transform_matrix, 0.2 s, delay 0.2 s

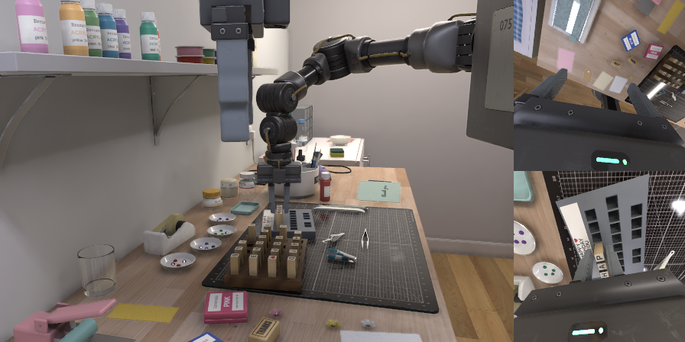R 500 -386 770, 0 1 -100, -100 5 0, 24. L 559 298 1071, 0 0 -100, 0 -100 0, 110. Base. Camera 537 675 1106, 2 -98 -22, -100 -2 -2
right matrix: -0.047 -0.999 -0.003 0.500 -0.999 0.047 0.006 -0.386 -0.006 0.003 -1.000 0.770; gripper: 0.024
left matrix: 1.000 0.000 -0.001 0.559 0.000 -1.000 0.000 0.298 -0.001 0.000 -1.000 1.071; gripper: 0.110
base: 0.000 0.000 0.000

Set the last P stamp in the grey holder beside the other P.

right matrix: 0.137 -0.991 -0.003 0.503 -0.991 -0.137 0.006 -0.350 -0.007 0.002 -1.000 0.814
left matrix: 1.000 0.000 0.000 0.559 0.000 -1.000 0.000 0.298 0.000 0.000 -1.000 1.071
